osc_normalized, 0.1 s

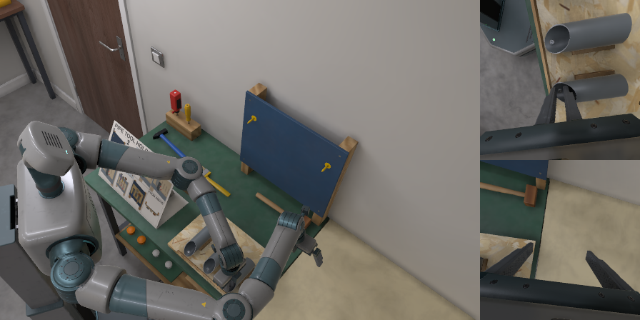R 795 -254 1079, 34 -1 -94, 49 -85 19, 128. L 532 -216 882, 0 0 -100, 87 49 0, 17. Base. Camera 287 -787 2423, 25 58 -78, 94 -33 6

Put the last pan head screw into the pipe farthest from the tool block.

[0.000, 0.000, 0.000, 0.000, 0.000, 0.000, -1.00, 0.000, 0.002, 0.002, 0.000, 0.000, 0.000, 0.62, 0.000, 0.000, 0.000]
